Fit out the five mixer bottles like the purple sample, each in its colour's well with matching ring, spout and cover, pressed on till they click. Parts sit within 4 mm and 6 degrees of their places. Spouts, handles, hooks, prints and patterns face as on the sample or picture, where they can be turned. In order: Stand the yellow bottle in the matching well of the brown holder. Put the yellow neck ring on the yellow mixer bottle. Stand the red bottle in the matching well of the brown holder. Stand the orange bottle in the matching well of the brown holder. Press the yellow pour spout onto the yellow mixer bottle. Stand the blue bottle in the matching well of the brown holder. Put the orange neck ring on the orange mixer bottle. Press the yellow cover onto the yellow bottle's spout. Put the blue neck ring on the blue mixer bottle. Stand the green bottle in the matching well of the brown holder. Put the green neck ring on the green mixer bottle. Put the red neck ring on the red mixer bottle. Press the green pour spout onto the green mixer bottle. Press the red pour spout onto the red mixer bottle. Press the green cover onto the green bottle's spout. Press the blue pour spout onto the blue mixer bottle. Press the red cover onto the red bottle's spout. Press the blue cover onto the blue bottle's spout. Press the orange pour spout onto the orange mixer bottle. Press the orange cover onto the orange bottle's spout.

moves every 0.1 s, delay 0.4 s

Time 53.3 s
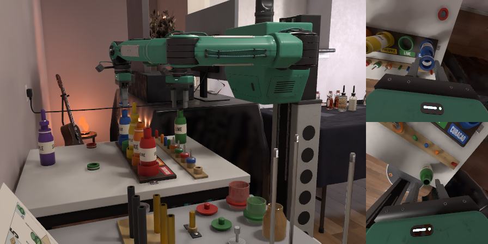C511 R496549596499600500413499550044e461495680 L439545583500600501465499593038e502492514

R501519499 L501514499
R501511500500500500500 L501514499
L502515500
L502512500
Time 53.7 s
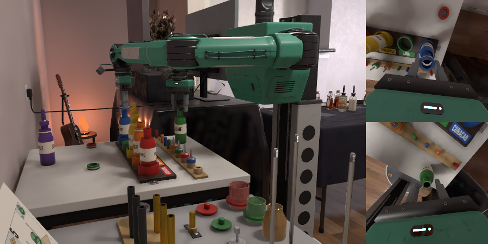C511 R496554596500600500413500550044e461497680 L439548584500600500465500593038e502493514

R502499499 L501508499
L501504499
hold
hold
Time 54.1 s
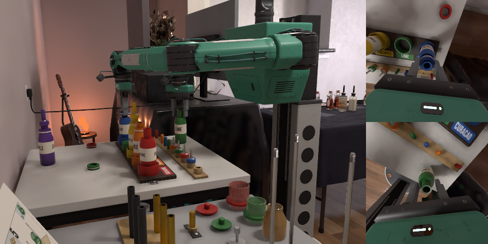C511 R496558596500600500413500550044e461500680 L439555583500600500465500593038e502497514

hold
R501499499500500500460 L501500499500500500520
R501499499500500500460
R501499500500500500460
L502498500
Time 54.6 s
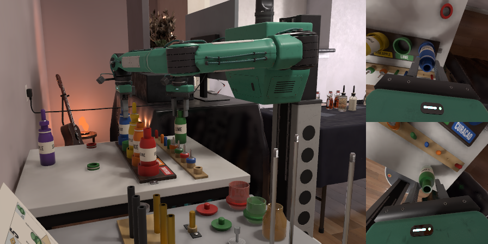C511 R496558596500600500413500550044e461500680 L439556583500600500465500593038e502498515

L502497500
L502492500
L501485498
L499473492e500486497
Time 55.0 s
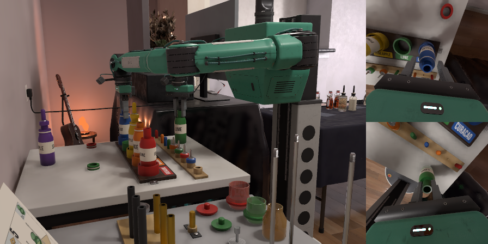C511 R496558596500600500413500550023e461500680 L439557583500600500465500594058e502499515

R501498499 L497467484e501481491
R501492498 L494475469e503487482
R499484497500501500500 L492492456e506498474
R491472492500505500500 L490505449e507504472
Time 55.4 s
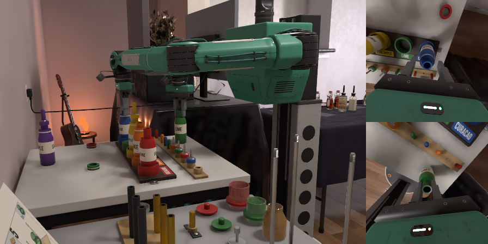C511 R496558596500600500413500550023e461500681 L439552583500600500465500594058e502497514

R482465486500510500500 L490512450e508506474
R472466480500514500500 L490515451
R465474476500517500500e496484486 L490517452
R462483474500519501500e496486482 L490521453
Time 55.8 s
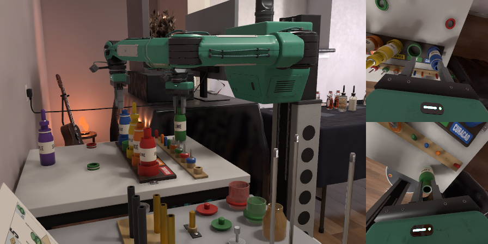C511 R495554595500600500414500551023e461498680 L436545569500600500464500593058e504492507

R462490472500519501500 L490523454
R462496472500519501500 L491526455
R461497472500519500500 L490524456
R461502473500519501500 L492528457
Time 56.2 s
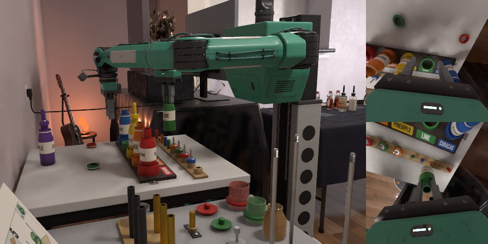C511 R484542588501600500424500565023e460491676 L432551551500600500465500594058e508494496

R462505474500519501500 L492529460
R464507475500519501500 L493532464
R466508477499517501500 L494532470e500515504
R475507483499512501500 L497526481
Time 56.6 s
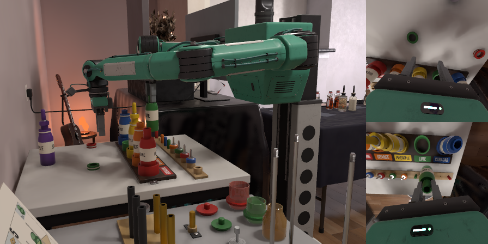C511 R466539575501600500448500586023e458489667 L427563529500600500465500594058e511501489

R485505489500508501500 L499517492
R494502496 L502508498
R499500499500501500500
L501499500
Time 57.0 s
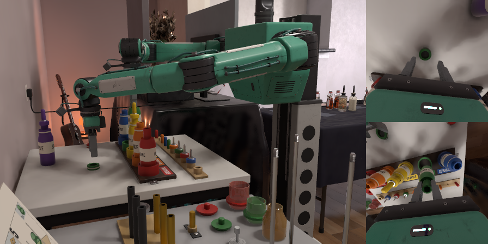C511 R451542564500600500472500596023e457491657 L424577515500600500465500593058e513507488

hold
hold
hold
hold
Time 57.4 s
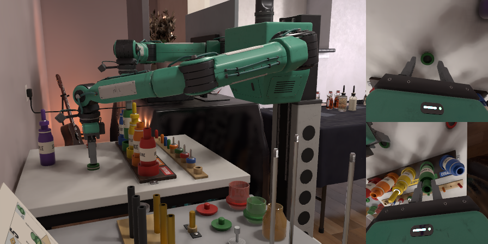C511 R448543562500600500477500597023e456491654 L424580514500600500465500594058e513509488

L502498501
hold
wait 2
R500506500500501500500 L501506500
R500514500 L501513500
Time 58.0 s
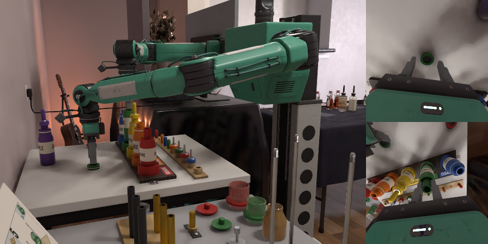C511 R448543562500600500477500597023e456491654 L424580514500600500465500594058e513510488

R500521501 L501516501
R501521501 L501514500
R501517500 L502508500
R502512500
R502506500
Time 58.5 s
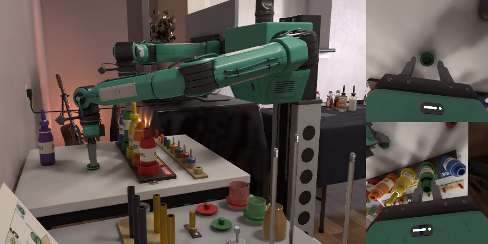C511 R447546562500600500477500597023e456493654 L424583514500600500464500593058e513511489

hold
hold
hold
hold
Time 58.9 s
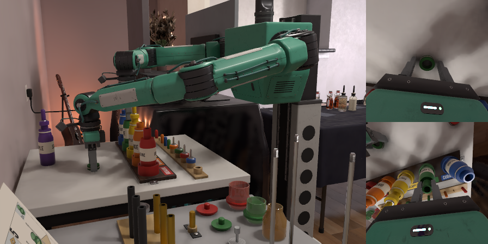C511 R447554562500600500477500597023e457497654 L424587514500600500465500594058e513513490

R501500500500500501535 L501499501500500500460
L501499501500500500460
R501499500500500500500 L501498500500500500460
L501498500500500500490
R501495500 L502495500500500500490
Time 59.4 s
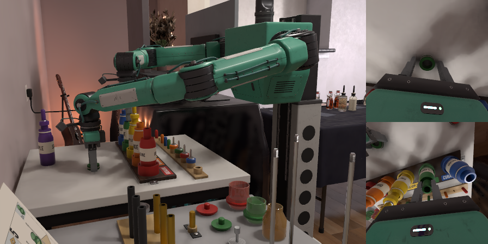C511 R447555562500600500477500597027e457497654 L424587514500600500465500594058e513513490

R500489500 L502489501500500501490
R496479502 L503476503
R490468506500499500500 L506463508e498481494
R479474511500498500500 L509454515e498476494
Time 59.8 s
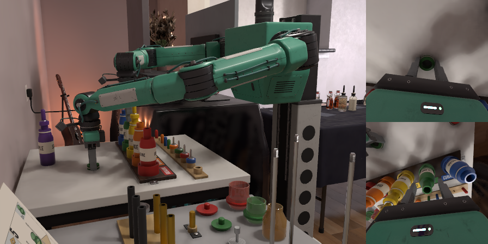C511 R447555562500600500477500597058e457497654 L424587514500600500465500594038e513513490

R468495516500497500500 L513453522e500477494
R462518520500497500500 L516456528e500480496
R461530520500497500500 L519459533500500499500e498482500
R464534517500497501500 L521463537e497484503
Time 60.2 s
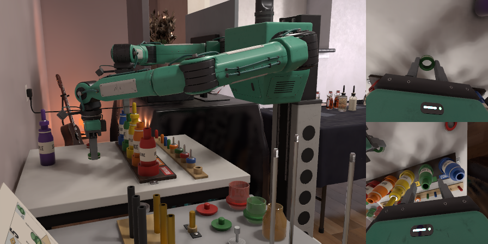C511 R444545564500600500476500597058e457493655 L425576516499600500464500593038e513509487

R467535516500497501500 L522467540e496486506
R468536516500497501500 L524472542e495487508
R468536516500497501500e501517495 L525475544e493490510
R468536516500497500500e501515492 L525481544e493494512
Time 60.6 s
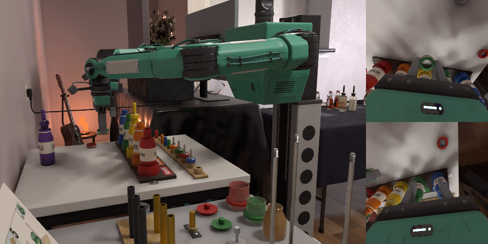C511 R428553571501600500472500596058e457495659 L431558529499600500465500593038e514499484

R469533515 L524486543e493495514
R475527512500498501500 L521493536
R482517508 L515497525
R490509504500499501500 L510500514
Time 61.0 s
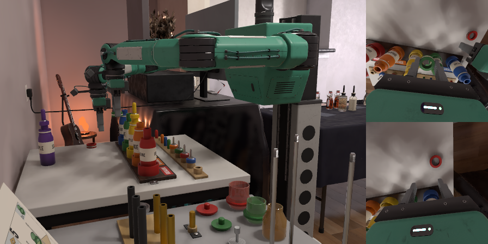C511 R414568578500600500468500595058e457503659 L440547547499600500465500593038e512493486

L505500505
hold
hold
hold
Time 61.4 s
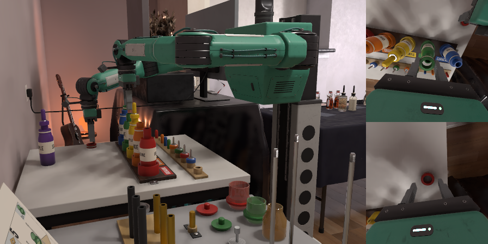C511 R403579582500600500466500594058e458507657 L447544561500600500465500594038e510491491

hold
L501499499
L501500498
hold
L501499499
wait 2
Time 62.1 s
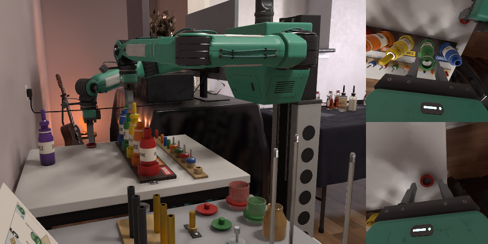C511 R403579582500600500466500594058e458508656 L448545561500600500465500594038e510492491

R501506500 L501505500
R501513500 L500511500
R502516500 L500515500
R502513500 L500514500
R502508500 L502514500
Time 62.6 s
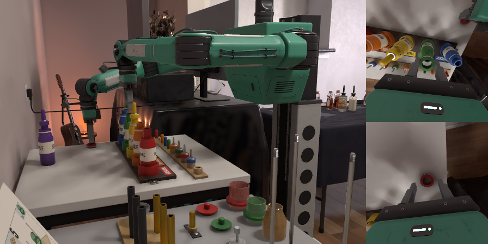C511 R403579582500600500466500594058e458508656 L448545561500600500465500594038e510492491

L502515500
L501513499
L501509499
hold
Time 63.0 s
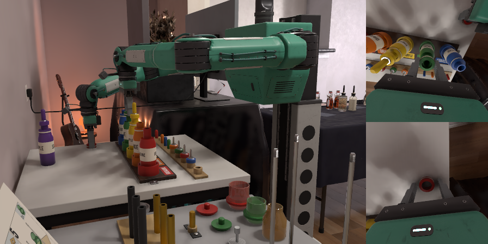C511 R403586583500600500466500594058e458511655 L447551561500600500465500594038e509495492

hold
hold
hold
R501498500500500500460 L501499500500500500519
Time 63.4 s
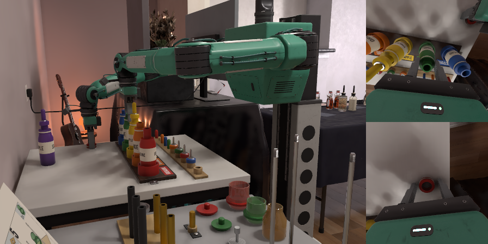C511 R403586583500600500466500594058e458511655 L447556561500600500465500594038e510498492

R501498500500500500460
R501499500500500500460
R502499500500500500490
R502499499500500500490
R501499500500500500490 L502492499
R501498499 L502483499
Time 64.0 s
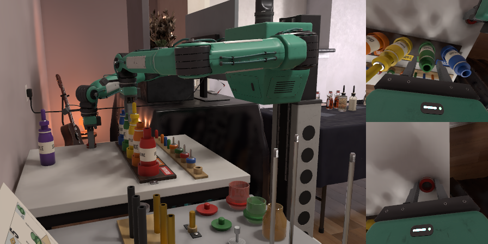C511 R403586583500600500466500594039e458511655 L447556561500600500465500594057e510498492

R503493497e500501496 L504469496e501483497
R506485493e499495496 L506458493e502476492
R513475485 L513452485
R521467475 L519455477
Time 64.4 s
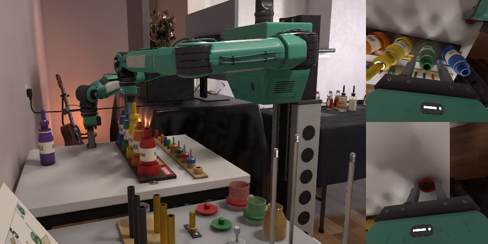C511 R403586583500600500466500594038e458511655 L447554561500600500465500594057e510498492

R526465467 L526463468
R529466464 L531473463
R530468462 L534482459e529494459
R531469461 L535489457e533496458
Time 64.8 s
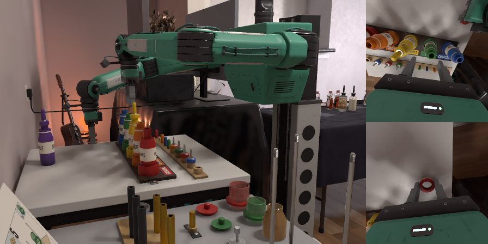C511 R406579578500600500466500594038e458509655 L451537557500600500465500594057e511489488

R532471460 L536495456e535499460
R532473460 L536498456
R532474460 L536500457
R533475460 L536502457
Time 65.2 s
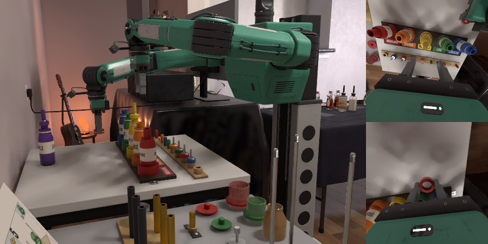C511 R417567565500600500465500594038e457502649 L462528544499600501465499594057e521484473

R533477460 L536503457
R533478459 L536503457
R533480459 L535504457e549505473
R534482458 L535504457e551504476
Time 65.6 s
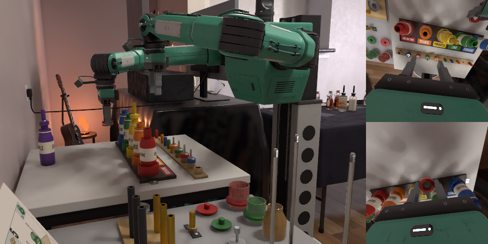C511 R431554546500600500465500594038e458497637 L478527523499600501465499594057e538485456

R535484457 L535503458e554504478
R535487458 L535503459
R535491458 L535503458
R535495458 L535503459
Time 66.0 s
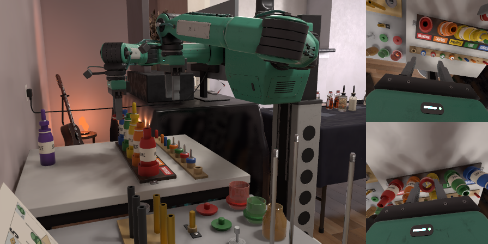C511 R444547531500600500465500594038e461493622 L492528507499600501465499594057e558487443

R534500458 L533502460
R530504462 L531501464
R522506473 L523501473
R514505485 L514500484
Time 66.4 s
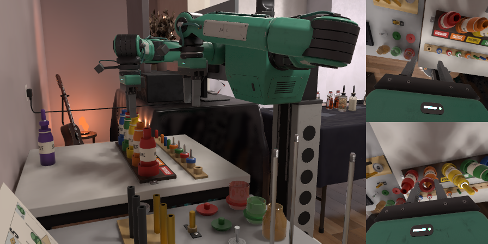C511 R458542513500600500465500594038e468490605 L506530489499600501465499594057e582489436

R506503495 L506499494
hold
R501499501
hold
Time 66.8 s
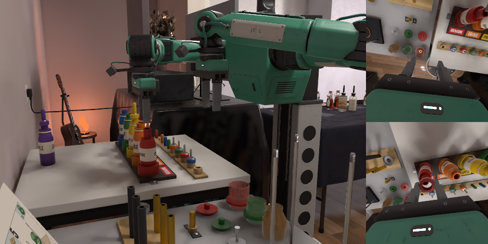C511 R471543496500600500465500594038e478491590 L520532473499600501465499594057e602491434

hold
hold
R500498503
L500498503
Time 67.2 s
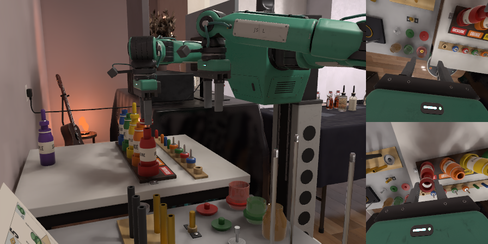C511 R472544495500600500466500594038e479491588 L521531472500600500465500594057e605491434

hold
R501499502
hold
hold
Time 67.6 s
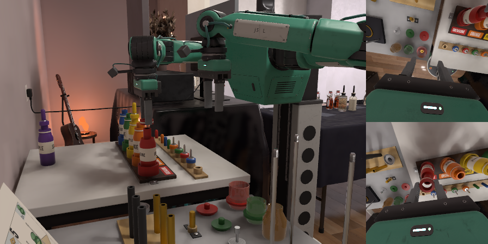C511 R472544495500600500465500594038e479491588 L521531472500600500465500593057e605491434

R501504502
R501510502
R501513502
R501513502
R501515502
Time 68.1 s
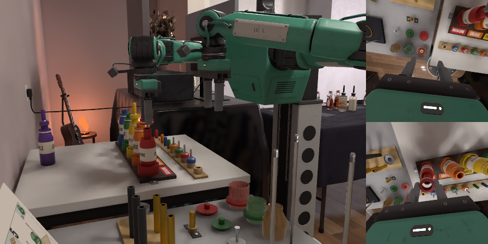C511 R472544495500600500465500594038e479491588 L521531472500600500465500594057e604491434

R501515501
R500512501
R501509501
hold
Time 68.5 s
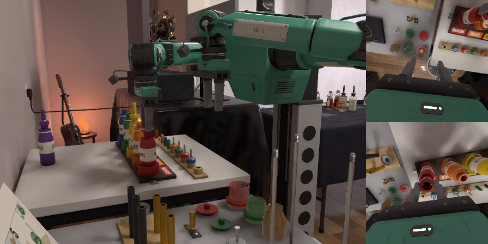C511 R472550495500600500465500594038e479494588 L521531472500600500465500594057e604491434

R501500502
hold
hold
R500499501500500500514
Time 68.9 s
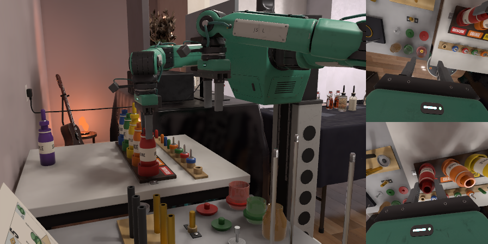C511 R472555495500600500466500594038e479497588 L521531472500600500465500594057e604491434

hold
hold
hold
R501498502
R501492502
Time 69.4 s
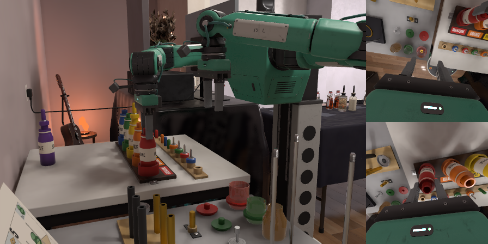C511 R472555495500600500465500594051e479497588 L521531472500600500465500594057e604491434

R502483503
R505472509
R510468518
R517481533
R523501544
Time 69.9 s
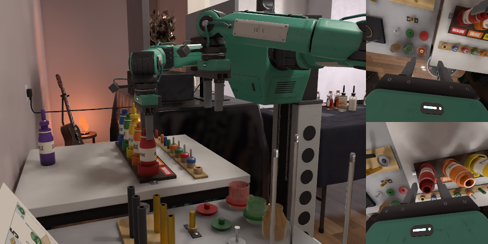C511 R472554495500600500465500594052e479496588 L521531472500600500465500594057e604491434

R525516548500500500500
R525523547
R525528545
R525530544
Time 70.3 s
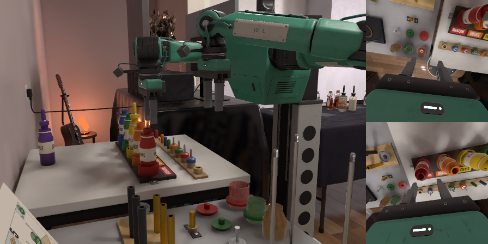C511 R476544502500600500465500594052e473491596 L521531472500600500465499594057e604491434

R524530542
R520528538
R515521528
R510515518
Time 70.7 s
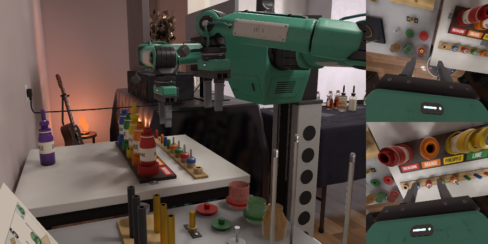C511 R485551519499600500465500594052e465495612 L521531472500600500465499594057e604491434

R505507508
hold
hold
hold
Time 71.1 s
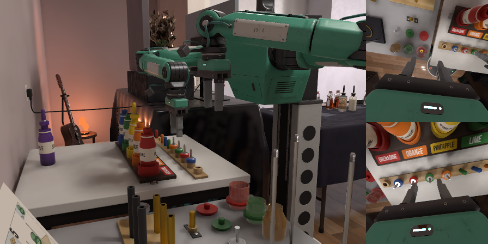C511 R494565537499600500465500594052e461502623 L521531472500600500465500594057e605491434

hold
R500507502
R500517502
R500526501
R501528500
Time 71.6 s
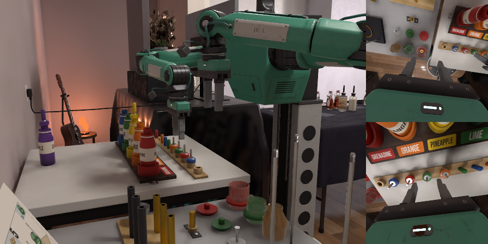C511 R495567539500600500465500594052e461503624 L521531472500600500465499594057e605491434

R501525501
R500517502
R501508502
R501502501
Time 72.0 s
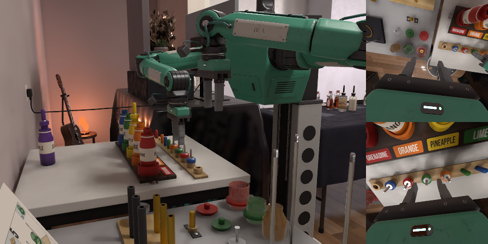C511 R495573539500600500465500594052e461506624 L521531472500600500465500594057e604491434

hold
hold
R500499501500500500460 L500499501500500500490
R500499501500500500460
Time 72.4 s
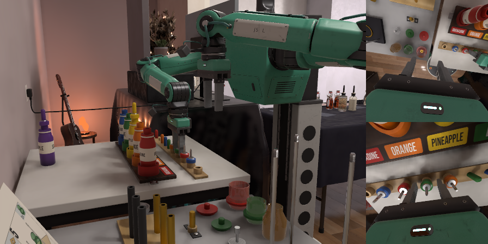C511 R495581539500600500465500594052e462511623 L521531472500600500465500594057e604491434

R500499501500500500460
R501498501500500500469 L501499502
L501499503
R501492501 L499499508500498500500
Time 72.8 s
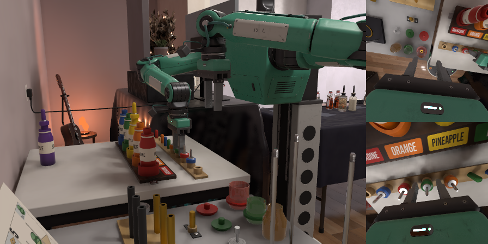C511 R495581539500600500465500594037e462511623 L521531472500600500465499594047e604491434

R499484502 L495500515500496500500
R494472505 L490509528500492500500e477499500
R489462508 L486519539500489500500e467501501
R479458512 L484526545500488500500e459505503
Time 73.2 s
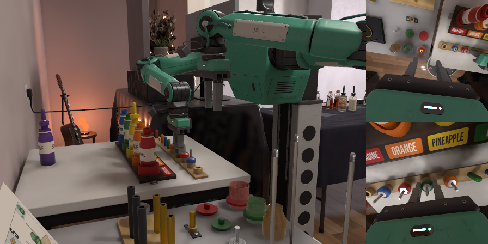C511 R495581539500600501465499594030e462510623 L521531472500600501464499593047e604491434

R471461516 L484530547500487500500e454509506
R465464519 L484532546500487500500
R463468521 L484532545500487500500
R461471522 L484532545500487501500
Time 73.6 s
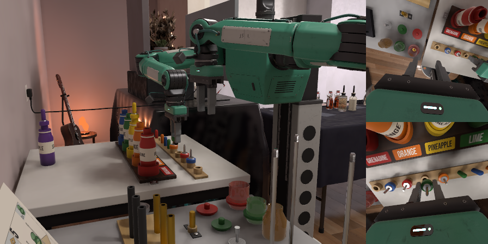C511 R492568540500600500465500594030e461504626 L516537485500600501453499588047e595491434

R460473522 L485533545500487501500
R459476523 L485532543500488501500
R458478523 L486530539500489500500e459517520
R459481523 L490523530500492500500
